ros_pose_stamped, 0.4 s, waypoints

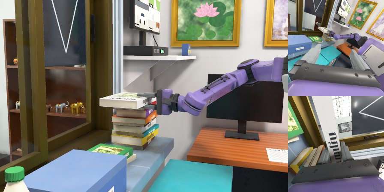R 447 -647 229, 68 -74 0, 0 0 100, 33. L 494 91 377, -21 -97 -7, -96 20 21, 94. Camera 963 394 410, -45 -88 -14, -89 45 1
right_pose: {position: {x: 0.4467, y: -0.6467, z: 0.2292}, orientation: {x: 0.658, y: 0.256, z: 0.258, w: 0.660}}
right_gripper: {position: 0.0327}
left_pose: {position: {x: 0.4937, y: 0.0907, z: 0.3768}, orientation: {x: 0.515, y: -0.520, z: 0.370, w: 0.573}}
left_gripper: {position: 0.0940}

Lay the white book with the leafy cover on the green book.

right_pose: {position: {x: 0.5243, y: -0.5737, z: 0.2053}, orientation: {x: 0.654, y: 0.253, z: 0.257, w: 0.665}}
right_gripper: {position: 0.0224}
left_pose: {position: {x: 0.4933, y: 0.0915, z: 0.3768}, orientation: {x: 0.515, y: -0.520, z: 0.370, w: 0.573}}
